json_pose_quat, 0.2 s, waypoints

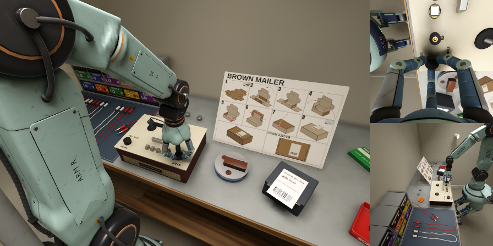R 279 -35 941, 0 3 -100, 82 -57 -2, 23, tips 0 -19 146, 18 10 146, -17 10 146. Base. Camera -108 -242 1454, 69 31 -65, 33 -94 -8
{"arm": {"position": [0.279, -0.035, 0.941], "rotation": [0.014, -0.887, -0.461, -0.005], "gripper": 0.023, "thumb": [0.000, -0.019, 0.146], "index": [0.018, 0.010, 0.146], "middle": [-0.017, 0.010, 0.146]}, "base": [0.000, 0.000, 0.000]}

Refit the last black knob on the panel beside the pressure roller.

{"arm": {"gripper": 0.008, "thumb": [0.000, 0.000, 0.136], "index": [-0.009, -0.003, 0.129], "middle": [0.008, -0.004, 0.130]}}
